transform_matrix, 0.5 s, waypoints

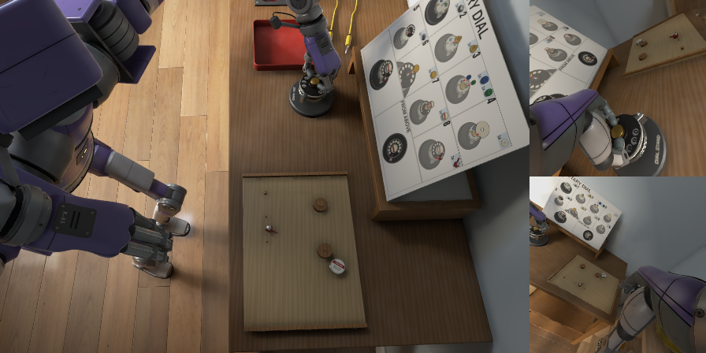R 311 -182 1202, 0 0 -100, 97 25 0, 96, tips 15 -12 123, 21 106 124, 4 106 125, -13 107 122. L 490 376 927, -1 1 -100, -79 61 1, 12, tips 17 -27 107, 18 -66 108, 7 -43 74, -10 -40 66. Base. Camera 531 -255 1732, -10 39 -92, 95 30 2
right matrix: -0.252 0.968 -0.003 0.311 0.968 0.252 0.002 -0.182 0.003 -0.002 -1.000 1.202; gripper: 0.096; thumb: 0.015 -0.012 0.123; index: 0.021 0.106 0.124; middle: 0.004 0.106 0.125; ring: -0.013 0.107 0.122
left matrix: -0.609 -0.793 -0.007 0.490 -0.793 0.609 0.010 0.376 -0.003 0.012 -1.000 0.927; gripper: 0.012; thumb: 0.017 -0.027 0.107; index: 0.018 -0.066 0.108; middle: 0.007 -0.043 0.074; ring: -0.010 -0.040 0.066
base: 0.000 0.000 0.000

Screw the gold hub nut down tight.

right matrix: -0.252 0.968 -0.002 0.311 0.968 0.252 0.002 -0.182 0.002 -0.002 -1.000 1.202
left matrix: 0.204 -0.979 -0.001 0.488 -0.979 -0.204 -0.001 0.376 0.001 0.002 -1.000 0.928; thumb: 0.017 -0.028 0.107
